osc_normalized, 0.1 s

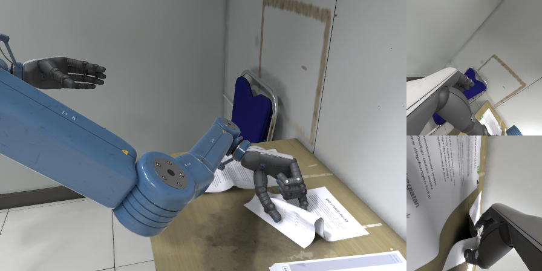R 699 -647 765, -49 -67 -56, 81 -59 1, 34, tips 20 28 176, 22 104 178, 9 62 105, -14 57 93, -30 56 85. L 622 50 1024, 31 -93 -19, -94 -32 6, 136, tips 21 15 175, 30 -148 177, 6 -149 178, -18 -150 173, -40 -147 146. Camera -53 -932 1380, 71 54 -45, 60 -80 0

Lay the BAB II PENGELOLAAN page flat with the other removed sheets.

[0.000, 0.000, 0.000, 0.000, 0.000, 0.000, 0.57, 0.001, 0.022, 0.000, 0.000, 0.000, 0.000, 0.000, 0.000, 0.000, 0.000, 0.000, 0.000, 0.000, 0.000, 0.000, 0.000, 0.000, 0.000, 0.000, 0.000, 0.000, -1.00, 0.000, 0.000, 0.000, 0.000, 0.000, 0.000, 0.000, 0.000, 0.000, 0.000, 0.000, 0.000, 0.000, 0.000, 0.000]
